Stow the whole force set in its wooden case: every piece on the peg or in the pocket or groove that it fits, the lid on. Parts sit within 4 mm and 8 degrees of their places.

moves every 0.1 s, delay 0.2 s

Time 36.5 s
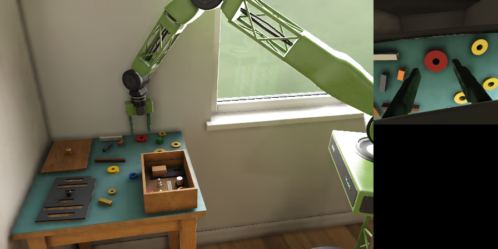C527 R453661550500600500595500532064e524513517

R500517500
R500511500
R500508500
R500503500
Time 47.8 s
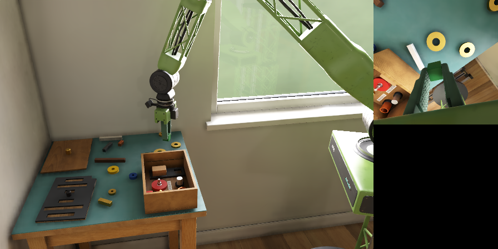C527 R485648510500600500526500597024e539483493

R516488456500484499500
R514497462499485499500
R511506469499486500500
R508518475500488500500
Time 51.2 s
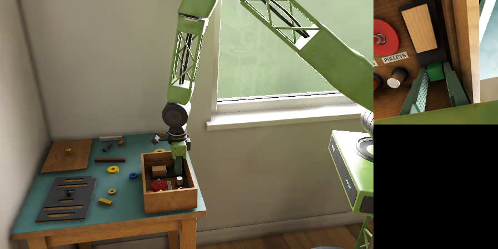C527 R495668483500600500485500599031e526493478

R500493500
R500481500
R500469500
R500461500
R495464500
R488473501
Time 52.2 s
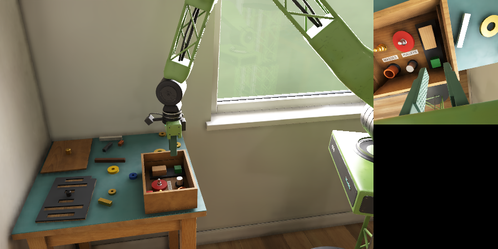C527 R487647484500600500485500599031e537481475

R446503505
R446506505
R446509505
R447513505
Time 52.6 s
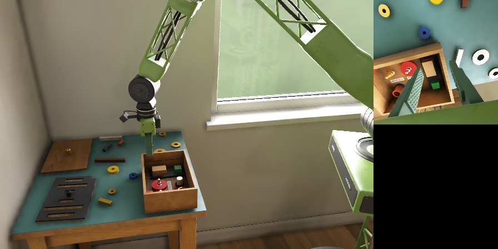C527 R463647487500600500485500599052e528491476

R451517505
R456521505
R467522503
R481521502
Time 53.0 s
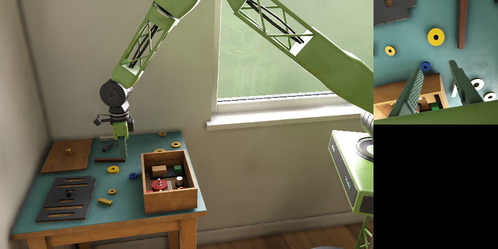C527 R441653489500600500485500599052e516506477

R493514501
R498507501
hold
hold
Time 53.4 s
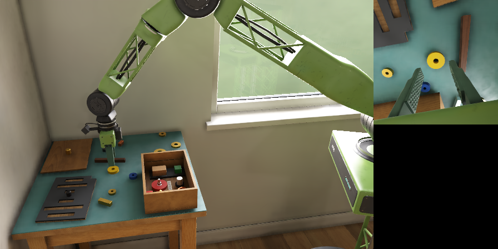C527 R434661490500600500485500599052e512513478

R500501500
R500510500
R500519500
R500521500
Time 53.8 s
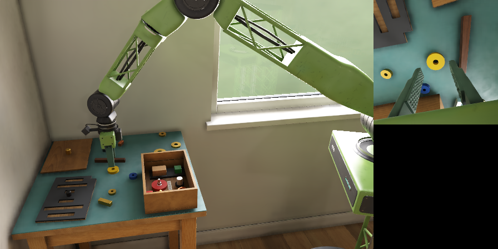C527 R434662490500600500485500599052e511514478

R500517500
R500512500
R500508500
R500503500
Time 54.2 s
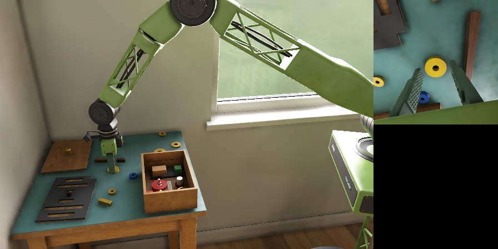C527 R434670490500600500485500599052e508519478

hold
R500501500500500500479
R500500500
hold
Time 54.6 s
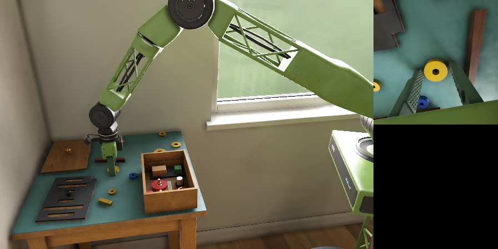C527 R434672490500600500485500599052e508520478

hold
hold
hold
hold
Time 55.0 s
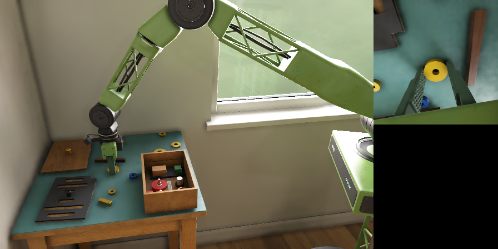C527 R434672490500600500485500599041e508520478

hold
R503489498
R508477496500501500500
R517467491500503500500
R526465486500504499500
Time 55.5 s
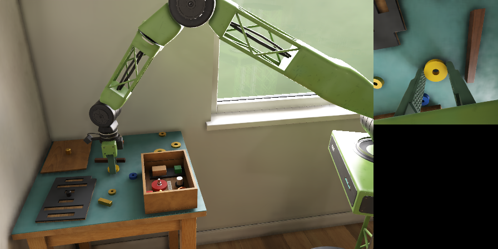C527 R435666489499600500486500599040e510516478

R533464481500503499500
R537467479499503499500
R540472477499504499500
R542476476500504499500
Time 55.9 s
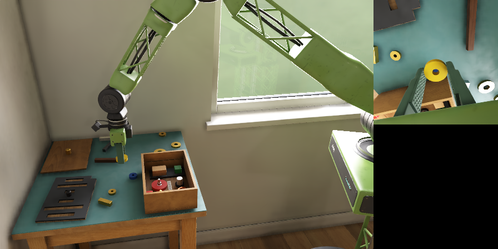C527 R449651481500600500491500600040e521498472

R543483475500504499500
R543492475500504500500
R538504478500504500500
R532515482500503499500
